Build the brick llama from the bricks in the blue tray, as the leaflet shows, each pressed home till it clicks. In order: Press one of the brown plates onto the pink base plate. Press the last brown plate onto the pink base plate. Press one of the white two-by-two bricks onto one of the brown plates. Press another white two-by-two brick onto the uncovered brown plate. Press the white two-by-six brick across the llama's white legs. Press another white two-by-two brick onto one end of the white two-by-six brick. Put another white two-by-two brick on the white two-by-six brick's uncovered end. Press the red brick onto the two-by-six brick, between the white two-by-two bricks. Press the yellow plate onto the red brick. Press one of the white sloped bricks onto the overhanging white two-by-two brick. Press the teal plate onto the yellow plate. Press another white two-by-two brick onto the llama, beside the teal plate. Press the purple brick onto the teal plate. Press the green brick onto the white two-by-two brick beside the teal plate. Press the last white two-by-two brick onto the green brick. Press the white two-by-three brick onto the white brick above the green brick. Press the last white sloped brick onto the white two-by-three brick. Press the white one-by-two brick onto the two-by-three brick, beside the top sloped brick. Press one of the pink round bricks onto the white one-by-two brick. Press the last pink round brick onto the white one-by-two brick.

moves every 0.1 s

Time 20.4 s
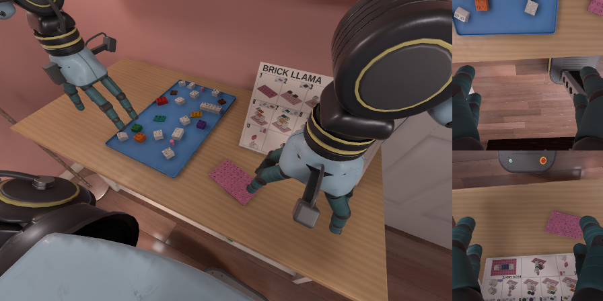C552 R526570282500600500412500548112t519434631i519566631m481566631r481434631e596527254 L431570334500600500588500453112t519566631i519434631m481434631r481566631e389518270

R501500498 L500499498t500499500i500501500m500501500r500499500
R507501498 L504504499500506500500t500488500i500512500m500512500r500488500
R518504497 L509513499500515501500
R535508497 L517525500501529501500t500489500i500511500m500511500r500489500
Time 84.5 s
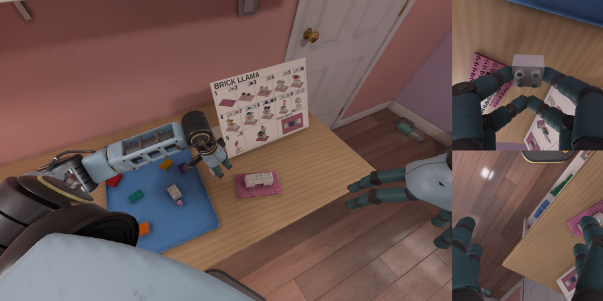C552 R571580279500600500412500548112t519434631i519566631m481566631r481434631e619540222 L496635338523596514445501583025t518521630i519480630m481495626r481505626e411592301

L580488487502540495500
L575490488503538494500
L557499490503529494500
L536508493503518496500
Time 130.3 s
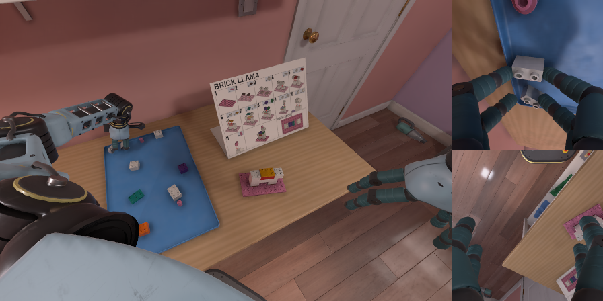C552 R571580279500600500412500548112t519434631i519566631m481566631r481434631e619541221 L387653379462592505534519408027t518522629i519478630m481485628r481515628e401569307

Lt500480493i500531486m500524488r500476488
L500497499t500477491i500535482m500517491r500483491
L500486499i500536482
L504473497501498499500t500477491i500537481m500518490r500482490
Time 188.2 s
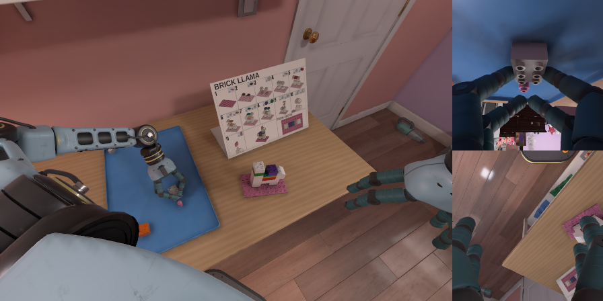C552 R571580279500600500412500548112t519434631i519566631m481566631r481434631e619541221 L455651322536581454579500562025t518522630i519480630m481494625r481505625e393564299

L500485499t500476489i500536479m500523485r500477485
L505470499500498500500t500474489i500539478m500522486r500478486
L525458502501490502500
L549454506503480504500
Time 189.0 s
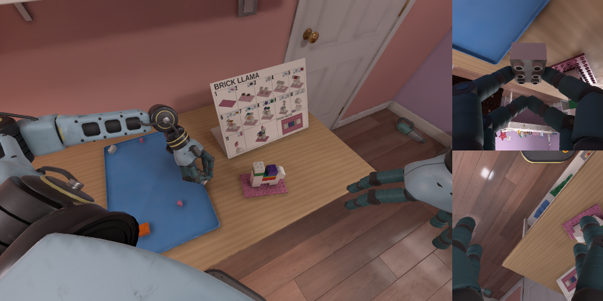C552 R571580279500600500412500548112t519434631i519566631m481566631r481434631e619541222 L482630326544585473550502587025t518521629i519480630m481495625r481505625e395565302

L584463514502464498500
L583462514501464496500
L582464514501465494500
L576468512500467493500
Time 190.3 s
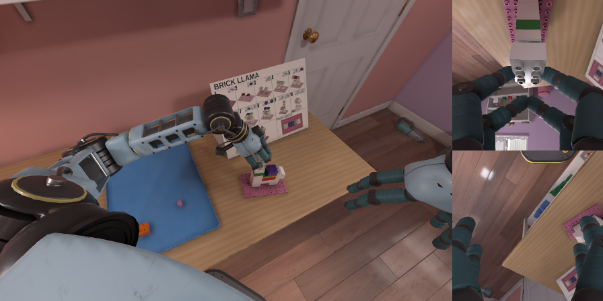C552 R571580279500600500412500548112t519434631i519566631m481566631r481434631e619541221 L526615335558581508486500599025t518521629i519480630m481495625r481505625e423590312

L500511499498501500500
L500512500
L500510500
L501506500
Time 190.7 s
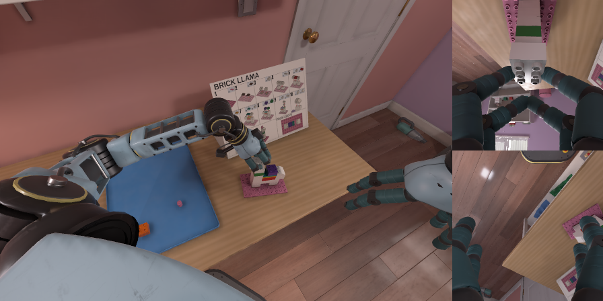C552 R571580279500600500412500548112t519434631i519566631m481566631r481434631e619541221 L526619335558581506487502599025t518521629i519480630m481495625r481505625e423591311

L502503500
L502502499
L502501498
L501501499
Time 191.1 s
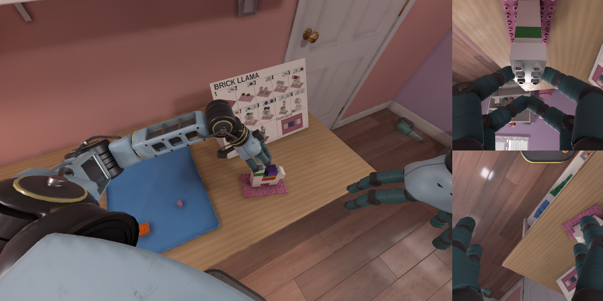C552 R571580279500600500412500548112t519434631i519566631m481566631r481434631e619541221 L527620335558581506487502599024t518521629i519480630m481495625r481505625e423591311

L501501500
L501501500t500475490i500540476
L501501498
L500504498
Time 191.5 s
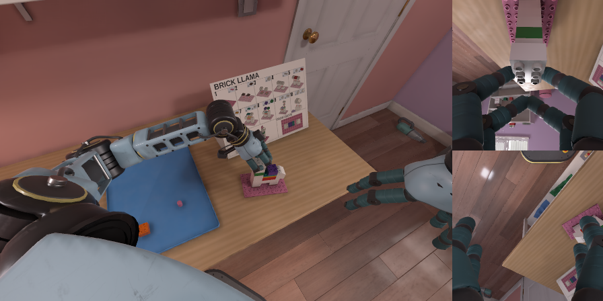C552 R571580279500600500412500548112t519434631i519566631m481566631r481434631e619541222 L528620335558581506487502599025t518521630i519480630m481495625r481505625e424591312

L500506499
L501509500
L502511500
L502509500
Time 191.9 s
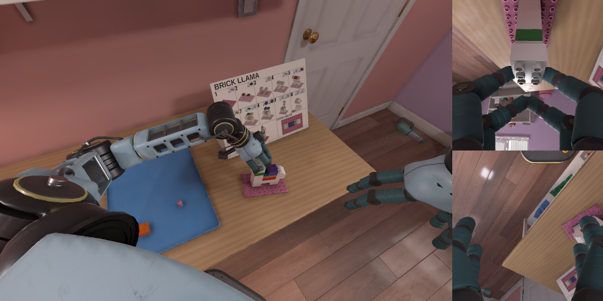C552 R571580279500600500412500548112t519434631i519566631m481566631r481434631e619541222 L528621336558581506487501599024t518521630i519480630m481495625r481505625e424592312

hold
Lt501474489i500538478
hold
L502508499499500500500
hold
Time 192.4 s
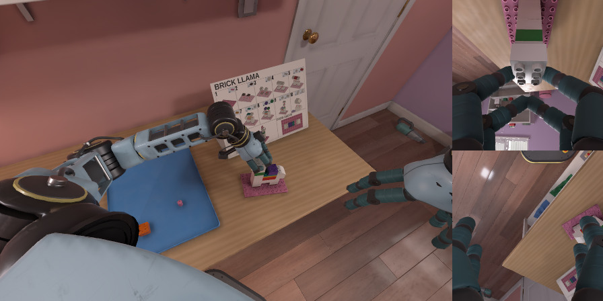C552 R571581279500600500412500548112t519434631i519566631m481566631r481434631e619541222 L528621336558581506487502599024t518521630i519480630m481495625r481505625e425592312

hold
R509500494 L501504499500500500500t500486496i500521492m500512494r500488494
R519499487 L500500499t500499500i500499500m500499500r500499500
R532499480 L500499499t500502500i500498500m500498500r500502500
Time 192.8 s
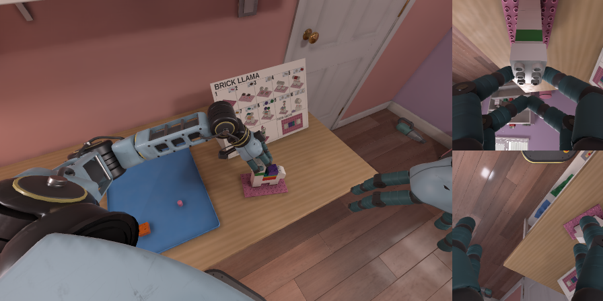C552 R573580278500600500412500548112t519434631i519566631m481566631r481434631e620541219 L528621336558582506487502599025t518521630i519480630m481494626r481505626e425592312

R540499476 L500497498t500504500i500496500m500496500r500504500
R538499477 L499486498502502500500t500509500i500493500m500486502r500515502
R530499481 L496474499505507501500t500510501i500492501m500483504r500517504
R517500488 L486470501514522505500t500506501i500495500m500483504r500517504
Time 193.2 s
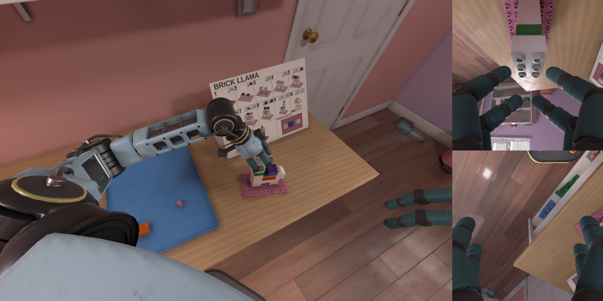C552 R586580270499600500412499548112t519434631i519566631m481566631r481434631e621544205 L527617335557582506490500599040t518530630i519473631m481483628r481516628e424590313

L476473503524537509500t500503501i500494500m500485503r500515503
L469479504529547513500t500508501i500489500m500482502r500518502
R500499499 L465483505531550514500t500508500
L463486505530550515500r500510500
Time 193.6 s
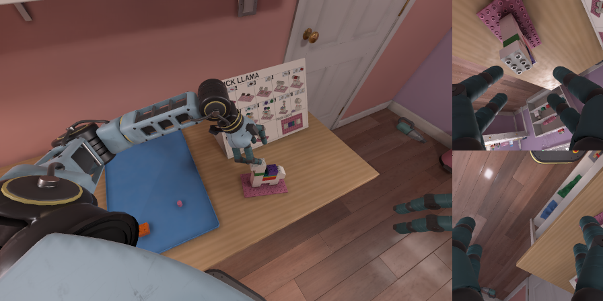C552 R588580269500600500412500548112t519434631i519566631m481566631r481434631e621544202 L518610336549587506538472588058t518537631i519464631m481465631r481535631e419582316

L461488506528549515500r500505500
L460489508526548515500
R499500499 L460489509523547515500
L459489510521548516500
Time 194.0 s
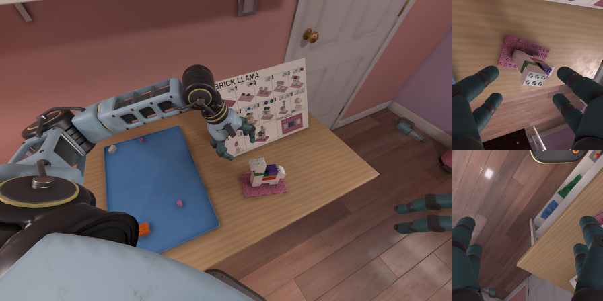C552 R588580269500600500412500548112t519434631i519566631m481566631r481434631e621544203 L505606339538592510582461542063t518540631i519460631m481461631r481539631e412573316

L459488512520549517500
L458488513519551517500
L458487515518553517500
L458487516516554517500
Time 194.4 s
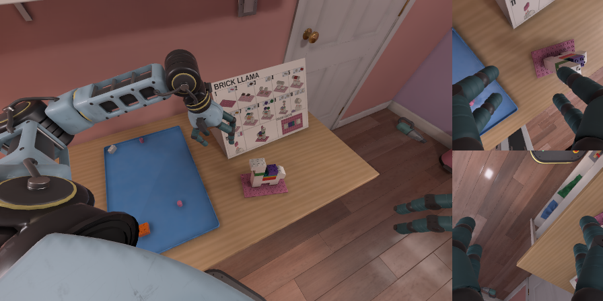C552 R588580269500600500412500548112t519434631i519566631m481566631r481434631e621544203 L491602344527596512595476479063t518540631i519460631m481461631r481540631e405565313

L461487516514552517500
L468489513510543514500
L477492509507532511500
L486495505504519507500
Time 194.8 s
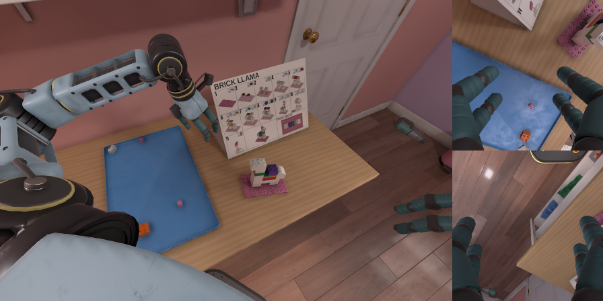C552 R588580269500600500412500548112t519434631i519566631m481566631r481434631e621544203 L479598349517598514573497432063t518540631i519460631m481461631r481540631e402561311

L494497502
hold
hold
hold
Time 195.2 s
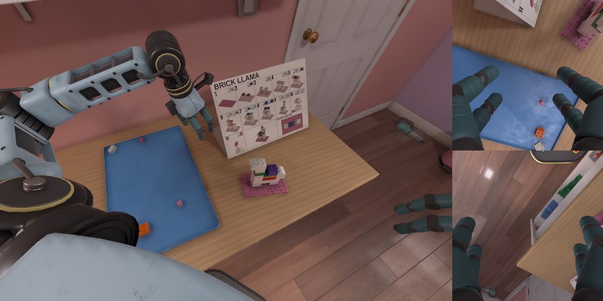C552 R588580269500600500412500548112t519434631i519566631m481566631r481434631e621544203 L478597349515598514567500426063t518540631i519460631m481461631r481540631e401560311

B500500501
B503497511
B508492528
B512487544
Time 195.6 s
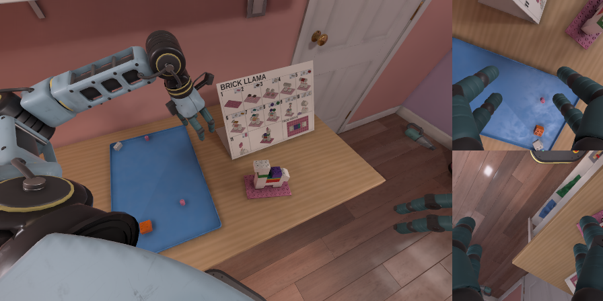C552 R588580269500600500412500548112t519434631i519566631m481566631r481434631e621544201 L478597350515598514567500426063t518540631i519460631m481461631r481540631e403560313

B515484554
B516483557
B514485552
B510489538
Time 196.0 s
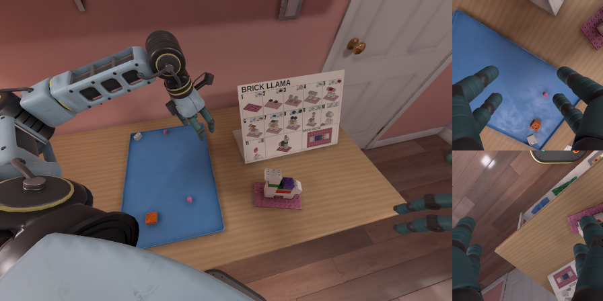C552 R588581269500600500412500548112t519434631i519566631m481566631r481434631e619544200 L477597349515598514567500426063t518540631i519460631m481461631r481540631e401560312

B505494520
hold
hold
hold
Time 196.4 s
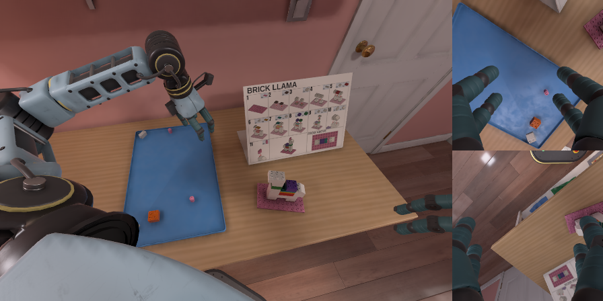C552 R588580268500600500412500548112t519434631i519566631m481566631r481434631e621544202 L478597349515598514567500426063t518540631i519460631m481461631r481540631e401560311

hold
hold
hold
hold
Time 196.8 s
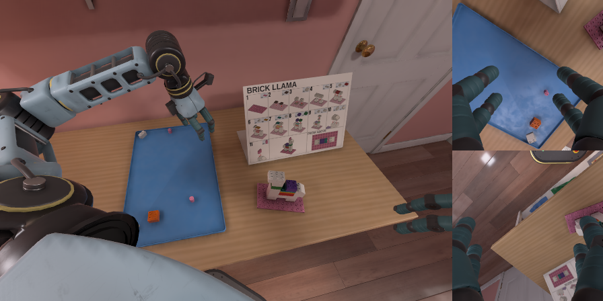C552 R588580269500600500412500548112t519434631i519566631m481566631r481434631e621544202 L478597349515598514567500426063t518540631i519460631m481461631r481540631e401560311

hold
L491499490498498502500t500491500i500505500m500508500r500492500
L482502480495496504500t500490500m500510500r500490500
L469512467491492507500t500495500i500505500m500505500r500495500
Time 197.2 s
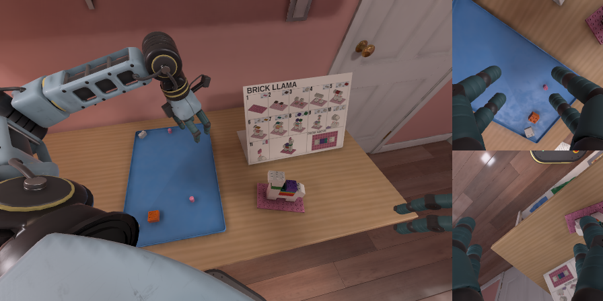C552 R588580269500600500412500548112t519434631i519566631m481566631r481434631e621544202 L474598345512599511569500428052t518532631i519464631m481467631r481533631e400559309

L460524456488490509500t500496500i500505500m500505500r500495500
L453533449486488512500i500505500
L451538446485487513500i500505500
L450539446485487513500t500496500i500507500m500507499r500493499
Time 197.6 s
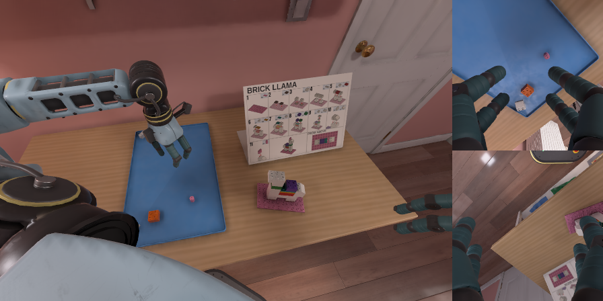C552 R588580269500600500412500548112t519434631i519566631m481566631r481434631e621544203 L459609329499600497579499439045t518530631i519469631m481470631r481530631e392549300

L451540446485487514500t500499500i500502500m500501500r500499500
L451540446486487514500
L451540446487487515500m500498500
L451540446488486516500
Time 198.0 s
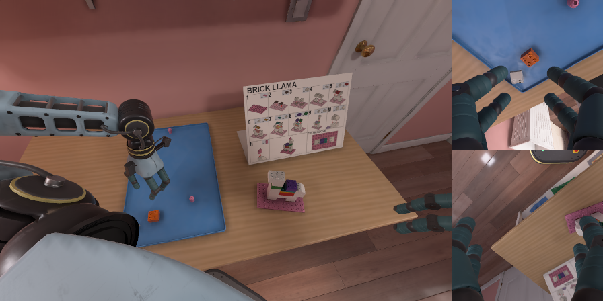C552 R588580269500600500412500548112t519434631i519566631m481566631r481434631e621544203 L442623311484597480587504451042t518529631i519471631m481471631r481529631e388539292

L452540447488486516500
L454540449489486516500
L457539453490487515500
L468535464493490512500
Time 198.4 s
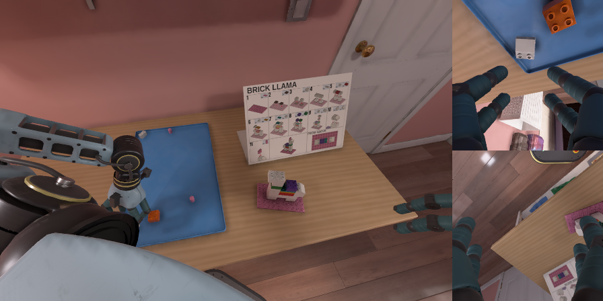C552 R588580269500600500412500548112t519434631i519566631m481566631r481434631e621544203 L427637294472589464592515465043t518529631i519470631m481471631r481529631e389537292

L479529476496494508500
L490519488
hold
hold
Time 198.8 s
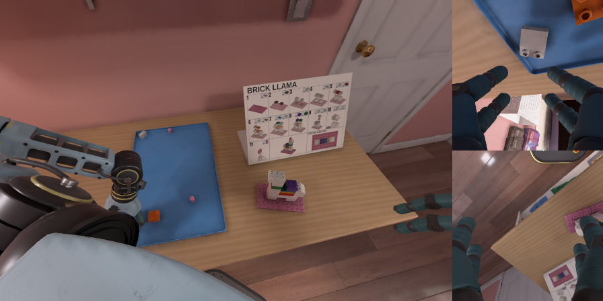C552 R588580269500600500412500548112t519434631i519566631m481566631r481434631e621544203 L423643290469587461593519468043t518529631i519470631m481471631r481529631e389541294

hold
hold
L500509500
L501518502500501500500
L501523501
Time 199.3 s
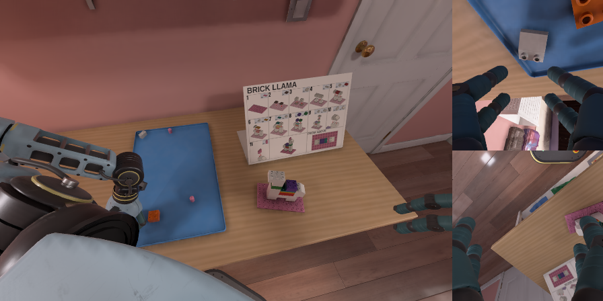C552 R588580269500600500412500548112t519434631i519566631m481566631r481434631e621544203 L423645290469587461593519468043t518529631i519470631m481471631r481529631e389543295

L500522501
L500516500
L500510499t500494500i500506500m500506500r500494500
L500505499t500498499i500504499m500504499r500496499
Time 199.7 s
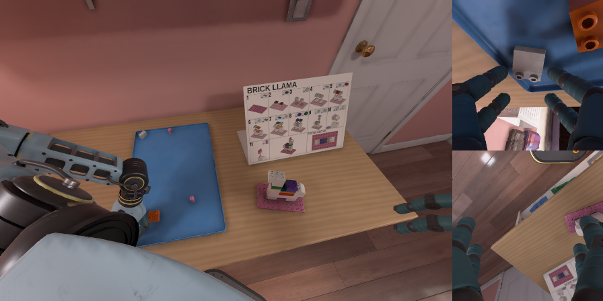C552 R588580269500600500412500548112t519434631i519566631m481566631r481434631e621544203 L423652290468587461592519467041t518528631i519471631m481471631r481529631e390549297

Lt500489497i500517495m500518495r500482495
Lt500480493i500531488m500531487r500469487
Lt500473489i500538480m500538480r500462480
Lt500479493i500529487m500523489r500477489
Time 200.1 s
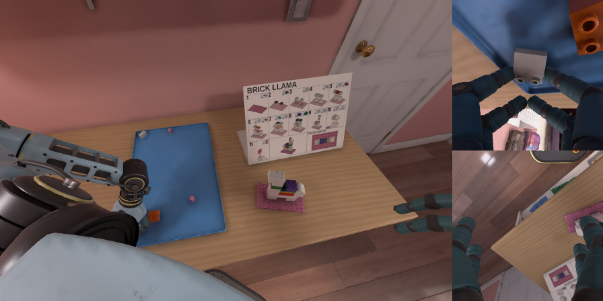C552 R588580269500600500412500548112t519434631i519566631m481566631r481434631e621544203 L423653290468587461592519467026t518522629i519480629m481495624r481505624e390549297

L500497499t500477492i500532485m500515493r500485493
L500485499t500477491i500533484m500516492r500484492
L504472500501498500500t500477491i500534483m500517491r500483491
L525462505504490500500t500477490i500535481m500518489r500482489
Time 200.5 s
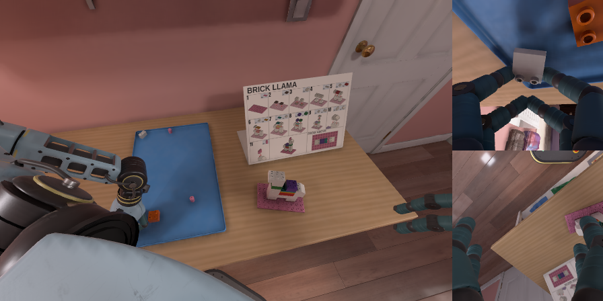C552 R588580269500600500412500548112t519434631i519566631m481566631r481434631e621544203 L423648290469587462593519467025t518521630i519479630m481495625r481505625e390546296

L549460510508480499500t501475489i500537479m500520487r500480487
L569464515510471498500
L579469518510466497500
L583473520509464497500t500475489
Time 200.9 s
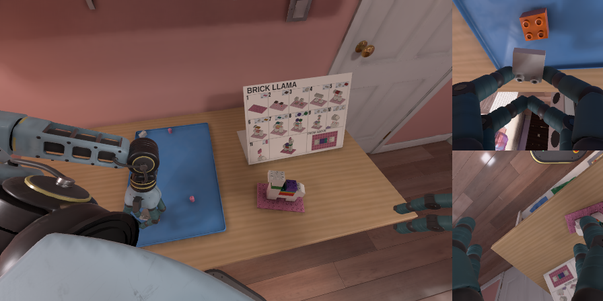C552 R588580269500600500412500548112t519434631i519566631m481566631r481434631e621544203 L443636295481591464598520497025t519521630i519479630m481495625r481505625e390548297

L584474521508462496500
L585474521506462496500e528547530
L585473522504461495500e535545531
L586473523502461495500
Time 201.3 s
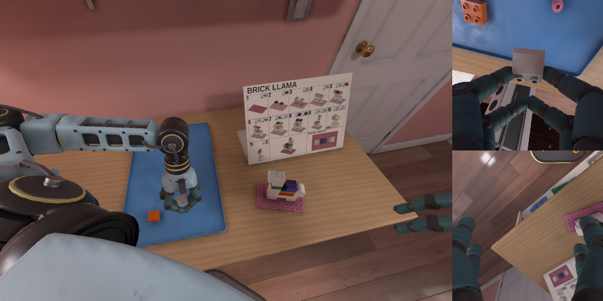C552 R588580269500600500412500548112t519434631i519566631m481566631r481434631e621544203 L472628303499595468590515540025t519521630i519479630m481495625r481505625e398564307

L586473524501461494500
L585472524499460494500
L584472524497460493500
L583472524495460493500
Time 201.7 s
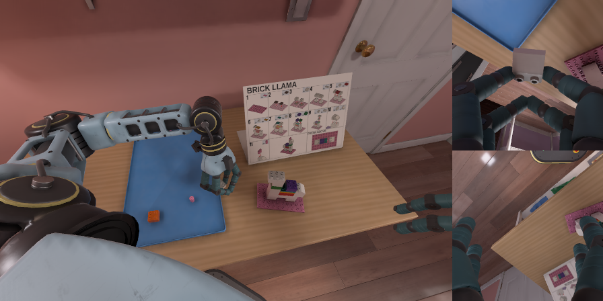C552 R588580269500600500412500548112t519434631i519566631m481566631r481434631e621544203 L497620311516594471568511572025t519521630i519479630m481495625r481505625e415576316

L582472525493460493500
L580474525492460492500
L575478524491463492500
L556491518493471494500
